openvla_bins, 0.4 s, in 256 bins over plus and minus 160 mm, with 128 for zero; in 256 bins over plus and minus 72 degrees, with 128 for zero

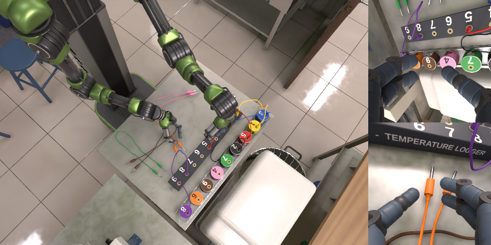R -38 83 1384, 46 83 32, -62 56 -55, 27, tips 0 -22 146, 12 22 147, -12 22 146. L 127 57 1130, -32 63 71, 78 -25 57, 29, tips 0 24 145, 12 -23 147, -12 -22 146. Base. Camera 1369, 1 -33 -94

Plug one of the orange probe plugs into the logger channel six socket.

136 138 131 128 126 125 29 128 130 128 128 125 128 128 125 128 128 128 128 128 128 128 60 128 128 128 128 128 128 128 128 128 128 128 128
